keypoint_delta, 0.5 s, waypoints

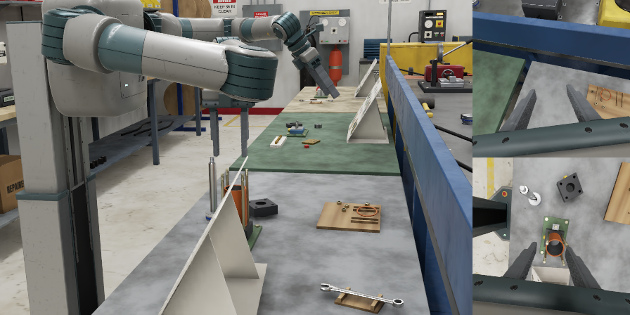R -24 328 1448, 0 100 0, 98 0 -22, 63. L 300 228 1834, 56 82 9, 16 0 -99, 68. Base. Camera 561, -1 23 97, 100 3 0

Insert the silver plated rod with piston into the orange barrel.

R455488623508500498494499504 L500500501500500500500501500 B500500500
